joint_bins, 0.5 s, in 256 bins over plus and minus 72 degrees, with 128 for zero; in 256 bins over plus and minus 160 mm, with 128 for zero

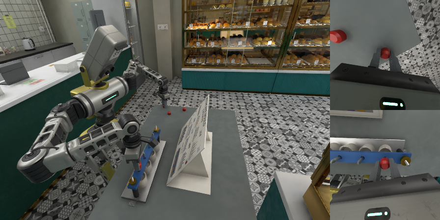R joints 91 48 -82 109 -86 98 29, 420 -191 982, 0 0 -100, 53 -85 0, 24. L joints 83 128 -103 135 -100 74 -113, 159 452 865, 0 0 -100, -86 51 0, 24. Torso joints 388. Base. Camera 783 -521 1529, -46 72 -52, 86 51 -6

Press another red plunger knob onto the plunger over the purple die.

129 128 130 128 129 130 128 92 129 129 135 130 133 134 129 25 123 128 128 128
